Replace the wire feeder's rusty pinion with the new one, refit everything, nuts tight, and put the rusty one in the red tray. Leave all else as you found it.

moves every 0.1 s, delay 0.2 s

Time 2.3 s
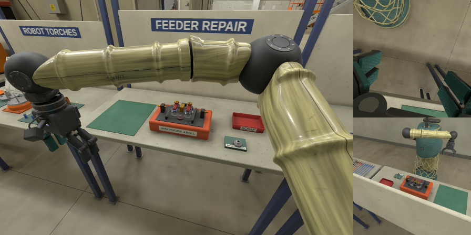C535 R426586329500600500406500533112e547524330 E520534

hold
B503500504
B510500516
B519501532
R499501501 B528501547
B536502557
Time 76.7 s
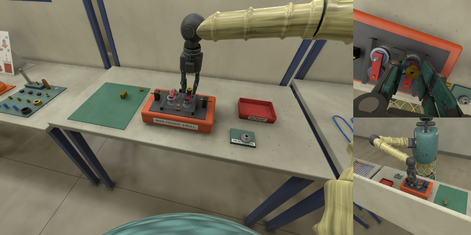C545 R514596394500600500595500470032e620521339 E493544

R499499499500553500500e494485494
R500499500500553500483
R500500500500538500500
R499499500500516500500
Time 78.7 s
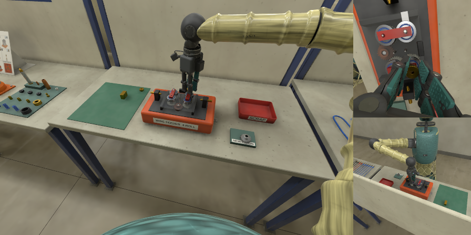C545 R514596394500600500555500584021e623531342 E493544

R500500500500447500500
R500500500500447500500
R500500500500447499500e501512504
R500500500500447499500
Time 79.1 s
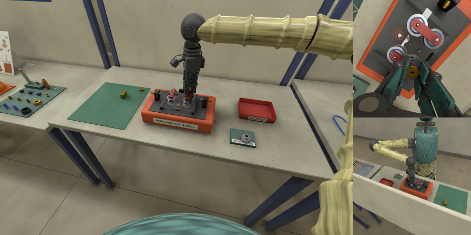C545 R514596394500600500478500598021e624536343 E493544

R500500500500447500500
R500500500500447500500
R500500500500447499500e501511503
R500500500500447500500
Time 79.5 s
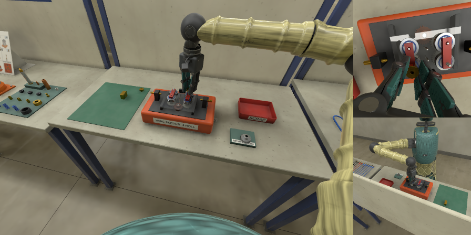C545 R514596394500600500415500553021e624541345 E493544

R500500500500448500500
R500500500500449499500
R499500500500450499500e500509503
R499499500500456500500
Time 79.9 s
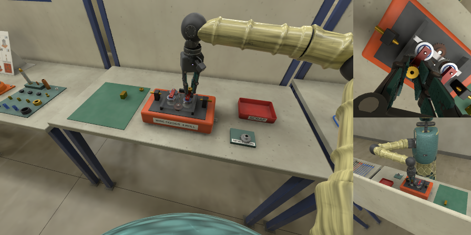C545 R514595394499600500403499477021e625545346 E493544

R500498500500474500500
R500496500
hold
hold
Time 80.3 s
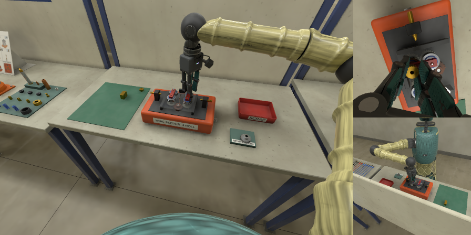C545 R514595394500600500433500426021e625547347 E493544

hold
R499494500
R497489501500503500500
R486487506500517500500
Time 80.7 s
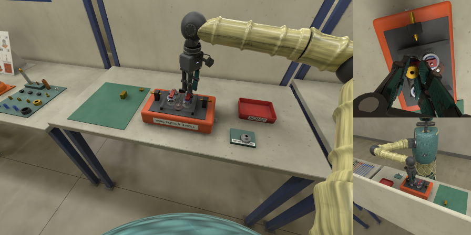C545 R514595394500600500433500426021e625547347 E493544

R472489512500532500500
R460493518500539500500e462488518
R454496520501541500500e455489520
R453499521501541500500
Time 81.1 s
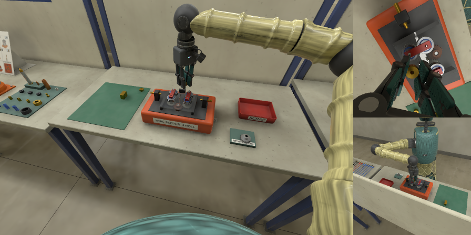C545 R506590398500600500413500451021e618543349 E493544

R453499521501541500500
R453499521501541500500
R453501522501541501500
R454507521501540501500
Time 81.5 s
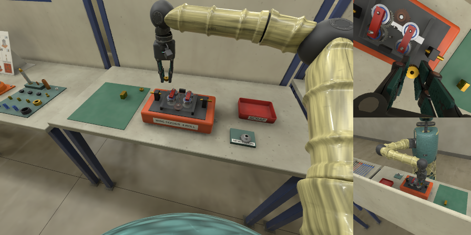C545 R486589407501600499401501510021e598538357 E493544

R456514520501540500500
R459523519501541500500
R463531517502541500500
R466536515502541501500
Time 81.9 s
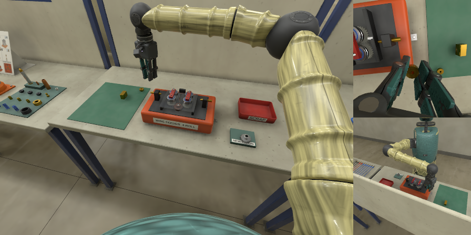C545 R466593415501600499424501565021e577535362 E493544

R468537515501541501500
R470537514501541501500e467517506
R474536512501541500500e472517504
R484531507501541500500
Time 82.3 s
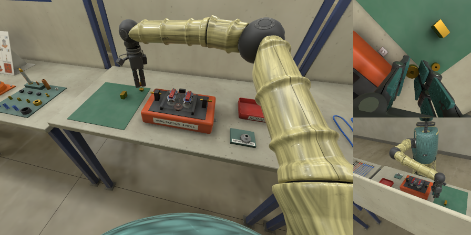C545 R452608422500600499476501597021e559539365 E493544

R493526503501538501500
R498522501501523501500
R500518500500508500500
R500515500
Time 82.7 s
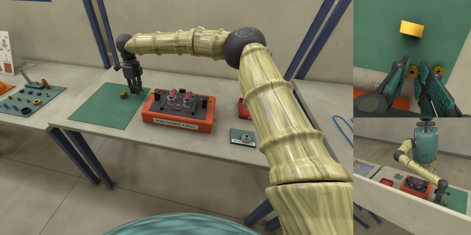C545 R446622425500600500534500594021e549546367 E493544

R500511499
R500507499
R500503500
hold
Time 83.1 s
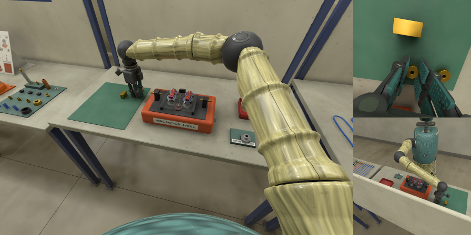C545 R445627425500600500535500594021e549548367 E493544

hold
R500500500
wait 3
R500500500500500500512
hold
hold
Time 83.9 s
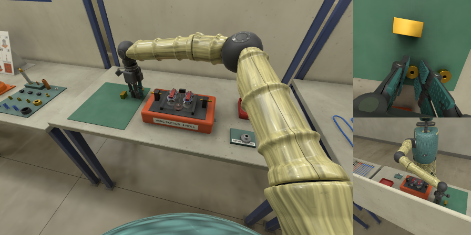C545 R445627425500600500535500594021e549548367 E493544

hold
R500495500
R500484500
R501474499500496500500
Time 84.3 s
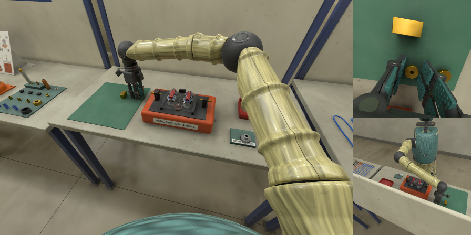C545 R446627425500600500535500594033e549548367 E493544

R504469497500485500500
R509467493500476500510
R518466488500472500500
R526466484500472500500
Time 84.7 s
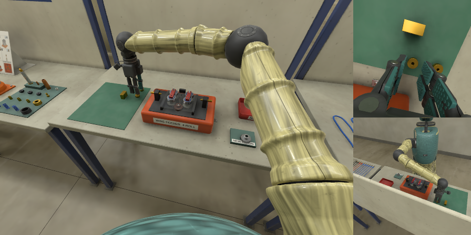C545 R448614423500600500515500599033e553542366 E493544

R529464481500472500500
R530466480499471500500
R530467480499471499500
R533472479499472499500
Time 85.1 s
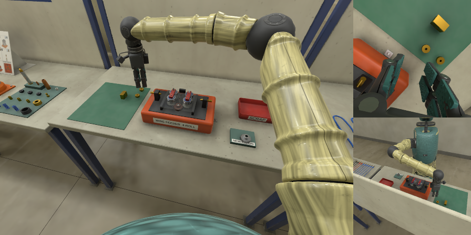C545 R458601417500600501478499598043e564536364 E493544

R536478476499472500500
R539486474499472500500
R540494473499472499500
R541499473499472499500
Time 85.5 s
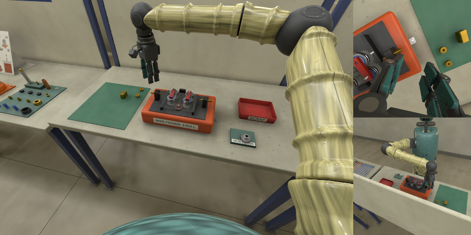C545 R473590408499600501440499580043e581532360 E493544

R540501474499472499500
R536504477499472499500
R525512483499472499500
R514519490499476499500e517518499
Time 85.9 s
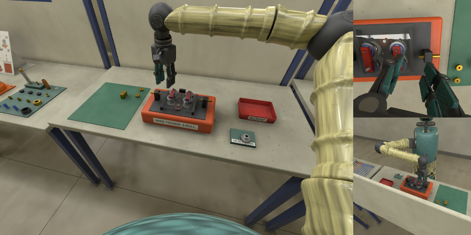C545 R490589396500600501412499548043e601533355 E493544

R505522496499487500500
R502521499499496500500
R500517499
R499512499
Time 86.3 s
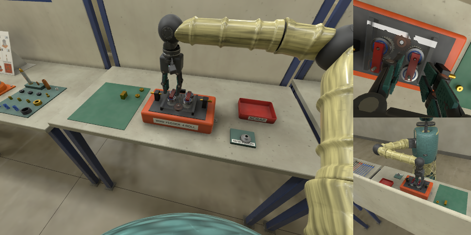C545 R495597393500600501403499522043e609540353 E493544

R499507500
R500502500500500500487
hold
R500500500
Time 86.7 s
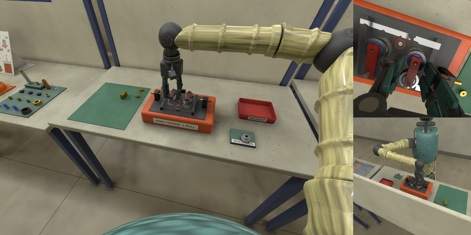C545 R495602393500600500402500522041e609542354 E493544

hold
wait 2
R500493500
R500486500
R500478500
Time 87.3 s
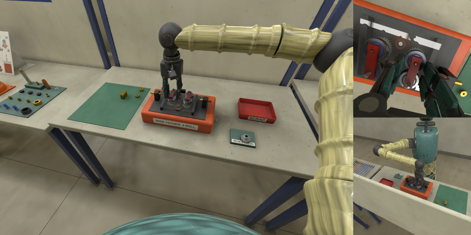C545 R495602393500600500402500522039e609542354 E493544

R497474500
R484476502
R470481506
R457489509
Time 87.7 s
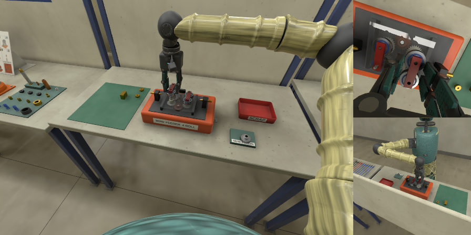C545 R494593393500600500402500522039e609538353 E493544

R450496510e453498516
R448503510
R448510510
R452519509
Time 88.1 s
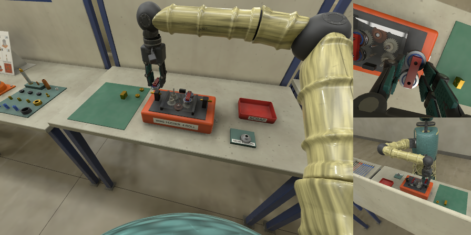C545 R473589397500600499402500522039e587535360 E493544

R457529508
R461536508
R463538508
R466539506
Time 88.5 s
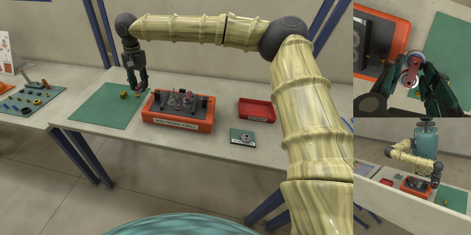C545 R456598400500600499402500522039e573538364 E493544

R470538505
R481533504
R491527502
R498522500
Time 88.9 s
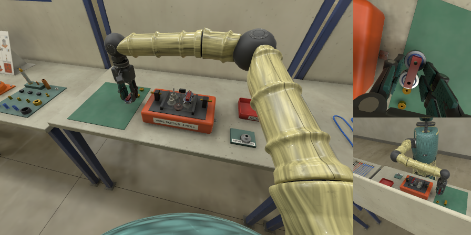C545 R442615403500600500402500522039e558546367 E493544

R500519500
R500515500
R500510500
R500505499
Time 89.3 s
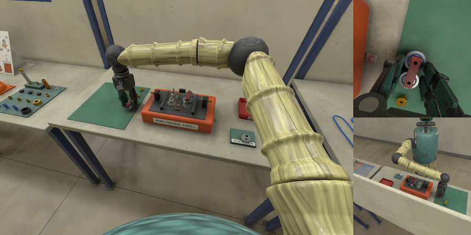C545 R441624404500600500402500522039e555552368 E493544

R500502499
hold
hold
R500499500
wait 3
R500500500500500500510
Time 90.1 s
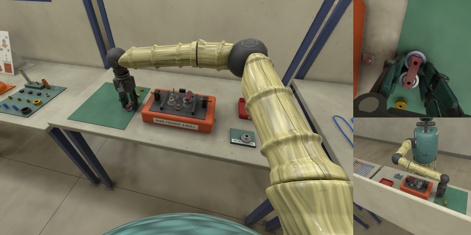C545 R441626404500600500402500522039e555553369 E493544

hold
hold
hold
R500495499
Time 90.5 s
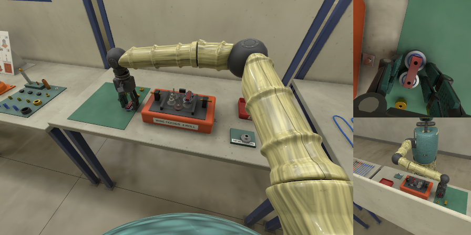C545 R441626404500600500402500522050e555553369 E493544

R500485499
R501475499
R505468498
R512466497500500500494
R523464496
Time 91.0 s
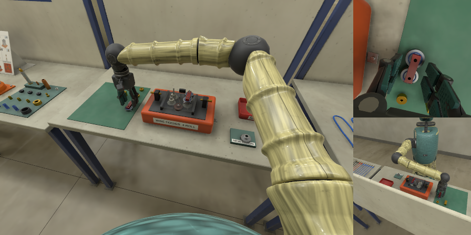C545 R441621403500600500402500522050e556550368 E493544

R531463494
R534462493
R535464492
R538467492
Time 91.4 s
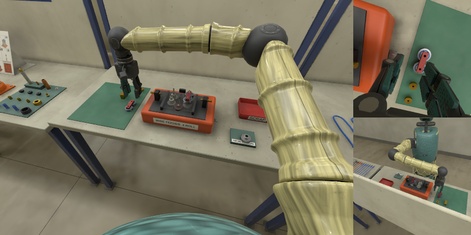C545 R450605402499600501402499522044e565542365 E493544

R542473491
R546482490
R548491490
R550497490e546502486
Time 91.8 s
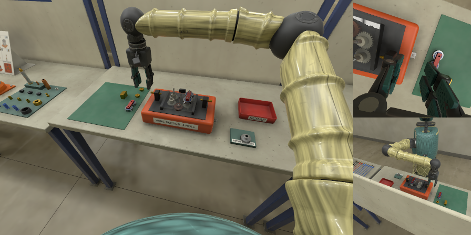C545 R466591398499600501402499522044e581534361 E493544

R550500490e546506485
R551501490e546507483
R551501489e545506481
R550501489e543507480
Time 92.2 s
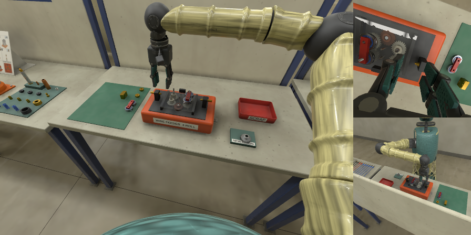C545 R487589394499600501402499522044e602535355 E493544

R544504491
R531511494
R518518496
R507522498
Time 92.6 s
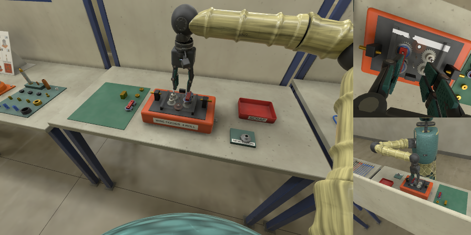C545 R508590390499600501402499522044e621538346 E493544

R501521500
R500517500
R500512499
R500506499
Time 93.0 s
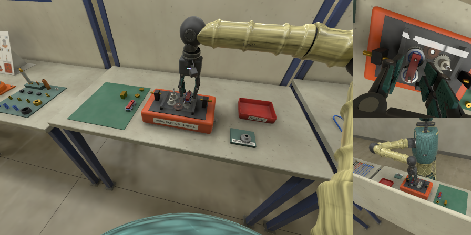C545 R513598389500600500402499522044e625542344 E493544

R499502500
hold
R500500500500500500487
hold
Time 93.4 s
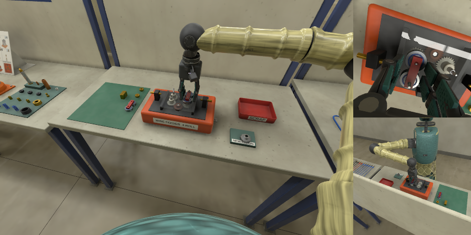C545 R513601389500600500402500522044e625543345 E493544

hold
R500500500
hold
hold
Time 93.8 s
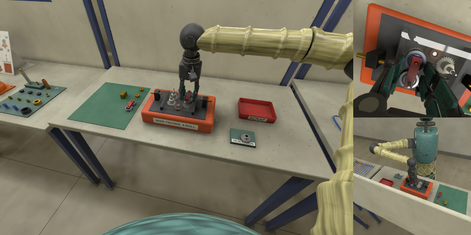C545 R513601389500600500402500522039e626543345 E493544

R500493500
R500486500
R500477500
R497474499
R485476498
R470481497e475490512
